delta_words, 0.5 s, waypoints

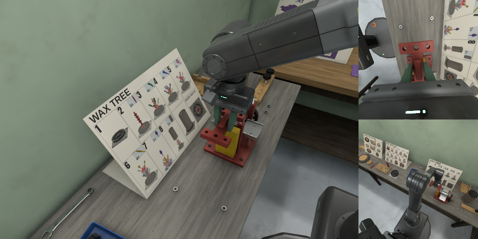R 100 425 419, 0 100 0, -84 0 54, 28. Camera 626, -3 69 72, 100 5 0

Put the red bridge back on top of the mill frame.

R right 58 up 14 away 94 tipaway 0 close 28
